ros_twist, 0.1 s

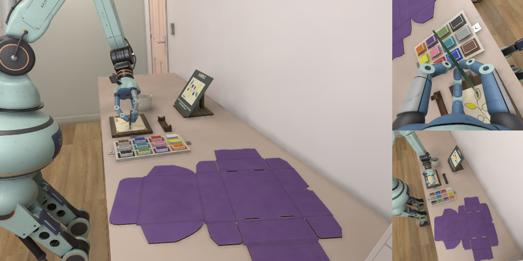R 320 -81 83, 0 -65 -76, -48 66 -57, 10, tips 0 -13 146, 10 6 145, -12 7 146. Base. Camera 237 -1127 418, 28 89 -35, 96 -30 0

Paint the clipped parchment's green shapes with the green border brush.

twist: {linear: {x: -0.008, y: -0.033, z: 0.000}, angular: {x: 0.00, y: 0.00, z: 0.00}}
gripper: {position: 0.000}
thumb: {thumb_x: 0.000, thumb_y: 0.000, thumb_z: 0.000}
index: {index_x: 0.000, index_y: 0.000, index_z: 0.000}
middle: {middle_x: 0.000, middle_y: 0.000, middle_z: 0.000}
cmd_vel: {linear: {x: 0.000, y: 0.000}, angular: {z: 0.00}}
